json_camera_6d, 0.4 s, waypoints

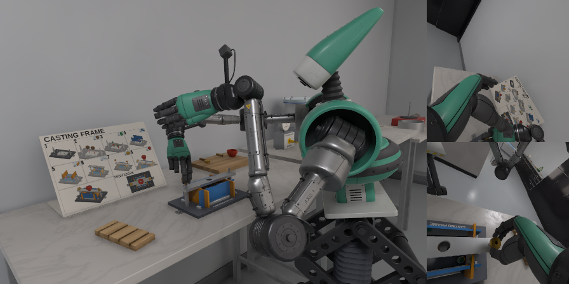R -96 122 1052, 4 98 22, 25 20 -95, 22, tips 15 28 125, 24 65 125, 7 65 125, -10 43 56, -22 42 51. L -97 -95 840, -44 6 90, 86 -27 44, 96, tips 15 12 123, 21 -106 124, 4 -106 125, -13 -107 122, -28 -104 102. Base. Camera 455, -4 -98 -21
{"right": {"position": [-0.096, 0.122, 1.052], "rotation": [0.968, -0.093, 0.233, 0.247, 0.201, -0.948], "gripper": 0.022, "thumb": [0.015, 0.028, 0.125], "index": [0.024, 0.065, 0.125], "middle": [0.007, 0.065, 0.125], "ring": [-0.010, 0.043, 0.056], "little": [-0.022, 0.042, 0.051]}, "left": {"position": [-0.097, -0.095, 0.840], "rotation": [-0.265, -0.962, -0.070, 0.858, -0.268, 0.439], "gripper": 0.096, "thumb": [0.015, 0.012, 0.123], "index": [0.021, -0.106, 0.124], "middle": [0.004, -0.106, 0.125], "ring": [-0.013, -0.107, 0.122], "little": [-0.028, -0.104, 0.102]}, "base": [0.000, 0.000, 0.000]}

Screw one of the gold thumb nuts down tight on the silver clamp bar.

{"right": {"position": [-0.096, 0.122, 1.051], "rotation": [0.970, -0.088, 0.228, 0.242, 0.205, -0.949], "gripper": 0.008, "thumb": [0.017, 0.043, 0.121], "index": [0.023, 0.057, 0.123], "middle": [0.006, 0.058, 0.123], "ring": [-0.010, 0.043, 0.056], "little": [-0.021, 0.041, 0.051]}, "left": {"position": [-0.097, -0.095, 0.840], "rotation": [-0.264, -0.962, -0.070, 0.858, -0.268, 0.439], "gripper": 0.096, "thumb": [0.015, 0.012, 0.123], "index": [0.021, -0.106, 0.124], "middle": [0.004, -0.106, 0.125], "ring": [-0.013, -0.107, 0.122], "little": [-0.028, -0.104, 0.102]}, "base": [0.000, -0.001, 0.000]}
